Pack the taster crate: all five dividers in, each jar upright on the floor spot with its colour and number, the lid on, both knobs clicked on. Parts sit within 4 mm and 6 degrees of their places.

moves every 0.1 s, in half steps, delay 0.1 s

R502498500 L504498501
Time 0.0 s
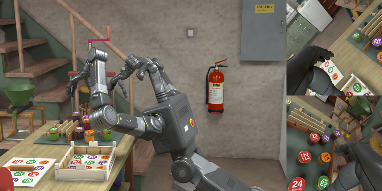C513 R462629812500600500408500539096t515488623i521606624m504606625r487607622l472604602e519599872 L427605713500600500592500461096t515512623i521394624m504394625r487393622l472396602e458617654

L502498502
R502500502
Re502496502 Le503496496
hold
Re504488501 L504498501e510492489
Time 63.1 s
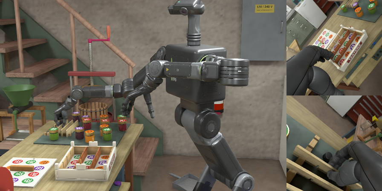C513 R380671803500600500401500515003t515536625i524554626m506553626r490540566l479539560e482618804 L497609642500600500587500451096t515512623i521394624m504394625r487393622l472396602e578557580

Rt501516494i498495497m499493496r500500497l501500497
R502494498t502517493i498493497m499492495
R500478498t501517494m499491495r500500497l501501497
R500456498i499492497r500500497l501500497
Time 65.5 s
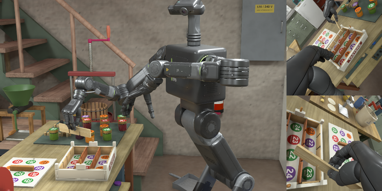C513 R418643702500600501450500413000t516538624i524553625m507553625r490542556l478542551e473622781 L497609642500600500587500451096t515512623i521394624m504394625r487393622l472396602e578557580

R551498370498460500500
R552498373498460500500
R549506378498464500500
R544518389500470500500
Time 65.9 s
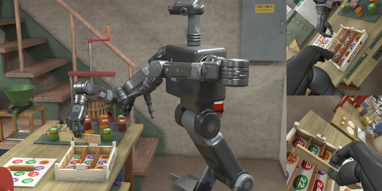C513 R429643675500600500478500402000t516538624i524553625m507553625r490542556l478542551e469621761 L497609641500600500587500451096t515512623i521394624m504394625r487393622l472396602e578557580

R529544430500480500500
R512564474
R502564502
R501546506
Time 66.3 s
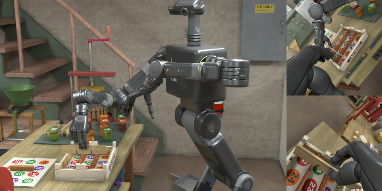C513 R435652658500600501494501400000t516538624i524553625m507553625r490542556l478542551e470621748 L497610641500600500587500451096t515512623i521394624m504394625r487393622l472396602e578557580

R501524504
hold
hold
hold
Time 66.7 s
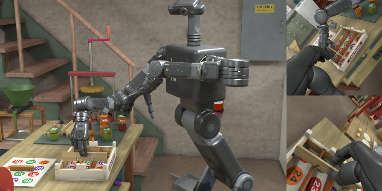C513 R435658659500600501493501400000t516538624i524553625m507553625r490542556l478542551e472623749 L497609641500600500587500451096t515512623i521394624m504394625r487393622l472396602e578557580

hold
hold
R499498504
R499498506
R499498506
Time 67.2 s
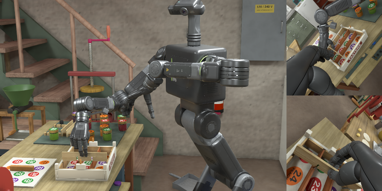C513 R435658659500600500493500400000t516538624i524553625m507553625r490542556l478542551e472623749 L497609641500600500587500451096t515512623i521394624m504394625r487393622l472396602e578557580

hold
Ri498494498r500501500
hold
hold
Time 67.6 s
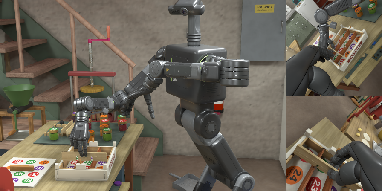C513 R435658659500600500493500400000t516538624i523554625m507553625r490543556l478542551e472623749 L497609641500600500587500451096t515512623i521394624m504394625r487393622l472396602e578557580

Rl501499502
Ri499493497
hold
Rl501499501
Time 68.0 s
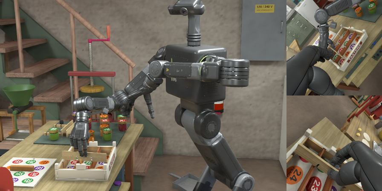C513 R435658659500600501493501400000t516538624i523554625m507553625r490543556l479541552e472623749 L497609641500600500587500451096t515512623i521394624m504394625r487393622l472396602e578557580

hold
Rl501499501
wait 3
R501502504494494501500
R501506504488492500500
R499508506488492498500
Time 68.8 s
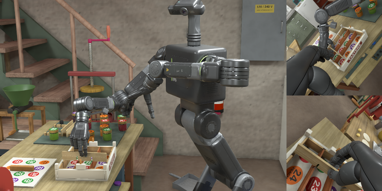C513 R435659659500600499495499400000t516538624i523554625m507553625r490543556l479540553e472623750 L497609641500600500587500451096t515512623i521394624m504394625r487393622l472396602e578557580

R499510504492494499500
R499516504
R502520502
R502520502
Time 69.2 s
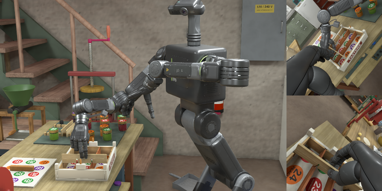C513 R434661660501600493499493400000t516538624i523554625m507553625r490543556l479540553e474625751 L497609641500600500587500451096t515512623i521394624m504394625r487393622l472396602e578557580

R502520502
R500522502
R500520502
R502520502
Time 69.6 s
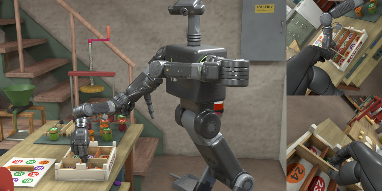C513 R434666660501600493499493400000t516538624i523554625m507553625r490543556l479540553e475626751 L497609641500600500587500451096t515512623i521394624m504394625r487393622l472396602e578557580

R502518502
R502514502
R502508502
hold
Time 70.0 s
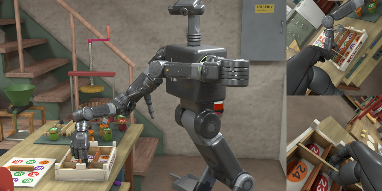C513 R434670659501600493499493400000t516538624i523554625m507553625r490543556l479540553e476627750 L497609641500600500587500451096t515512623i521394624m504394625r487393622l472396602e578557580

hold
Rt501512496i499495498m499493497l500499501
R500496502t500504499i500498499m500498499
Rt500499500i500501500m500501500l500501500
R500492502t500499500i500501500m500501500l500501500
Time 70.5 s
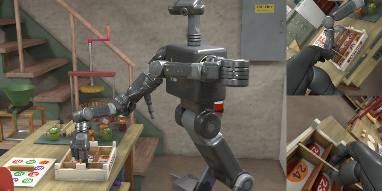C513 R435671659501600493499493400001t516538624i524554625m507553625r490543556l479539553e476627750 L497609641500600500587500451096t515512623i521394624m504394625r487393622l472396602e578557580

R502478502t500498500i500502500m500502500
R501456504t500498500i500502500m500502500
R501430504t500494500i500506500m500507500r500499501l501500501
R499412508i500507500m500508500r500500503l501499503
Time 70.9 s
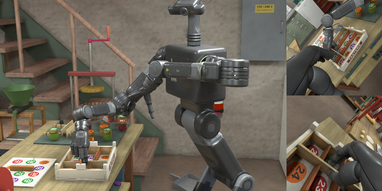C513 R435667659500600493499493400005t516535624i524556625m507555625r490543556l478540553e475626751 L497610641500600500587500451096t515512623i521394624m504394625r487393622l472396602e578557580

R488420541500510500500r500498506l500499504
R475442579500522500500r500499503
R466470614500534500500t499499500r500497504l500500503
R459486629500540500500i500501500r500499505
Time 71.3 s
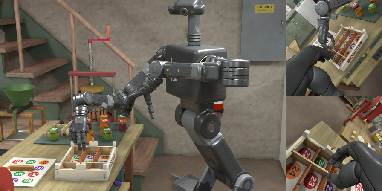C513 R432652667499600493492493401018t516530624i524563625m507563625r490541561l478539557e472624758 L497610641500600500587500451096t515512623i521394624m504394625r487393622l472396602e578557580

R458498637502542498500
R457498635502544498500r500500502l500500501
R457498635502546498500r500500501
R459498633502548498500e533498584
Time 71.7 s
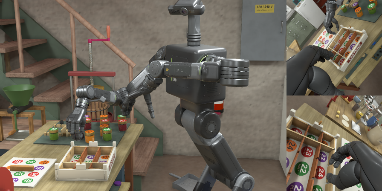C513 R423650694498600494463494407019t515530624i524564625m507563625r490540566l479539559e476625779 L497609642500600500587500451096t515512623i521394624m504394625r487393622l472396602e578557580

R459498633502548498500e535494576
R457500635502550498500
R457500635502550498500
R457500633502550498500
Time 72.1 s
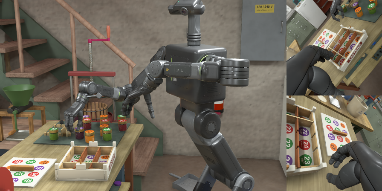C513 R414650722497600496433495426019t515530624i524564625m507563625r490540566l478539559e483624796 L497609642500600500587500451096t515512623i521394624m504394625r487393622l472396602e578557580

R457498633502550498500
R457498635502550498500
R457498635502550498500
R457498633502548498500
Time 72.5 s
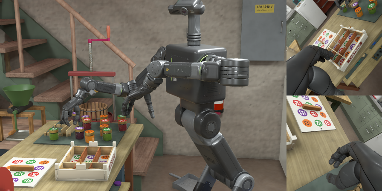C513 R405650749498600498411497454019t515530624i524564625m507563625r490540566l478539559e488620807 L497609642500600500587500451096t515512623i521394624m504394625r487393622l472396602e578557580

R457500631502546498500
R457500633502546498500
R460504627502542498500
R461506621502538498500
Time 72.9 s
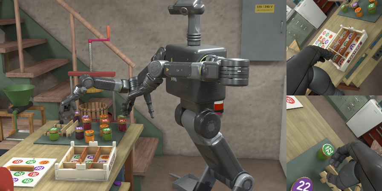C513 R396650777499600499401499486019t515530624i524564625m507563625r490540566l478539559e491617813 L497609642500600500587500451096t515512623i521394624m504394625r487393622l472396602e578557580

R468518602502532500500
R473526579500526500500
R484534548500518500500
R492532523502512500500
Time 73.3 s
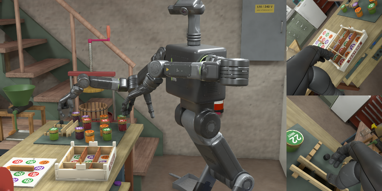C513 R389654799500600499400500510019t515530624i524564625m507563625r490540566l478539559e489615814 L497609642500600500587500451096t515512623i521394624m504394625r487393622l472396602e578557580

R499522508502508500500
hold
hold
hold
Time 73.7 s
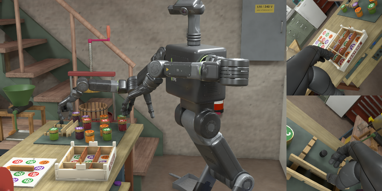C513 R388659802500600499401500516019t515530624i524564625m507563625r490540566l478539559e489616813 L497609642500600500587500451096t515512623i521394624m504394625r487393622l472396602e578557580

hold
hold
R501498494
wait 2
R502496498
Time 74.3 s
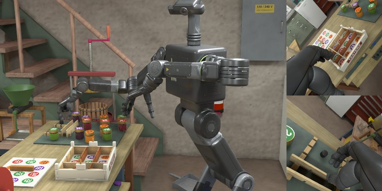C513 R388659801500600500401500516019t515530624i524564625m507563625r490540566l478539559e489616812 L497609642500600500587500451096t515512623i521394624m504394625r487393622l472396602e578557580

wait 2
R502514498
R502530498
R502546498
R502548498
